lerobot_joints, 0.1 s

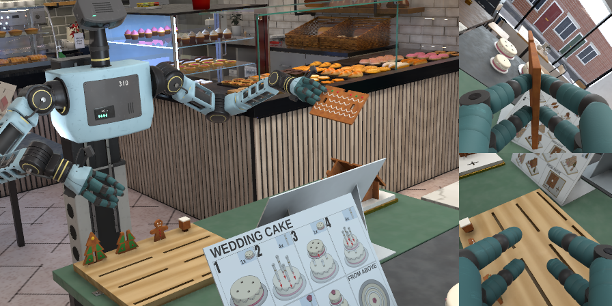R joints 9 52 -4 110 93 -62 48, 507 -220 201, 46 72 -53, 84 -54 0, 24, tips 19 -20 131, 19 20 131, -19 20 131, -19 -20 131. L joints -17 53 42 106 87 -36 108, 529 526 350, 99 -9 -10, 0 -72 70, 1, tips 18 8 131, 19 -9 131, -19 -9 130, -19 8 130. Torso joints 714. Base. Camera 1897 -889 736, -77 58 -28, 61 79 -5
{"right_j1.pos": 8.9, "right_j2.pos": 51.9, "right_j3.pos": -3.6, "right_j4.pos": 109.8, "right_j5.pos": 92.8, "right_j6.pos": -62.2, "right_j7.pos": 47.7, "right_grip.pos": 22, "right_thumb_x.pos": 18.6, "right_thumb_y.pos": -20.3, "right_thumb_z.pos": 131.0, "right_index_x.pos": 18.6, "right_index_y.pos": 19.9, "right_index_z.pos": 131.0, "right_middle_x.pos": -18.6, "right_middle_y.pos": 19.6, "right_middle_z.pos": 130.8, "right_ring_x.pos": -18.6, "right_ring_y.pos": -19.6, "right_ring_z.pos": 130.6, "left_j1.pos": -17.3, "left_j2.pos": 53.1, "left_j3.pos": 42.3, "left_j4.pos": 105.5, "left_j5.pos": 87.3, "left_j6.pos": -35.7, "left_j7.pos": 108.5, "left_grip.pos": 1, "left_thumb_x.pos": 18.3, "left_thumb_y.pos": 8.3, "left_thumb_z.pos": 131.3, "left_index_x.pos": 18.6, "left_index_y.pos": -8.8, "left_index_z.pos": 131.0, "left_middle_x.pos": -18.6, "left_middle_y.pos": -8.6, "left_middle_z.pos": 130.2, "left_ring_x.pos": -18.6, "left_ring_y.pos": 8.5, "left_ring_z.pos": 130.4, "t1.pos": 713.8, "forward.pos": 0.0, "left.pos": 0.0, "turn_left.pos": 0.0}

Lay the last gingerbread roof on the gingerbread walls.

{"right_j1.pos": 9.5, "right_j2.pos": 51.8, "right_j3.pos": -4.1, "right_j4.pos": 109.4, "right_j5.pos": 92.6, "right_j6.pos": -62.3, "right_j7.pos": 47.7, "right_grip.pos": 22, "right_thumb_x.pos": 18.7, "right_thumb_y.pos": -19.5, "right_thumb_z.pos": 130.6, "right_index_x.pos": 18.6, "right_index_y.pos": 20.4, "right_index_z.pos": 130.9, "right_middle_x.pos": -18.6, "right_middle_y.pos": 20.3, "right_middle_z.pos": 130.6, "right_ring_x.pos": -18.6, "right_ring_y.pos": -19.7, "right_ring_z.pos": 130.3, "left_j1.pos": -16.9, "left_j2.pos": 53.4, "left_j3.pos": 41.7, "left_j4.pos": 105.1, "left_j5.pos": 87.3, "left_j6.pos": -35.4, "left_j7.pos": 108.4, "left_grip.pos": 0, "left_thumb_x.pos": 18.3, "left_thumb_y.pos": -7.9, "left_thumb_z.pos": 123.7, "left_index_x.pos": 18.6, "left_index_y.pos": 16.8, "left_index_z.pos": 116.0, "left_middle_x.pos": -18.6, "left_middle_y.pos": 14.4, "left_middle_z.pos": 116.9, "left_ring_x.pos": -18.6, "left_ring_y.pos": -14.6, "left_ring_z.pos": 117.4, "t1.pos": 713.8, "forward.pos": -4.3, "left.pos": -0.1, "turn_left.pos": 0.5}
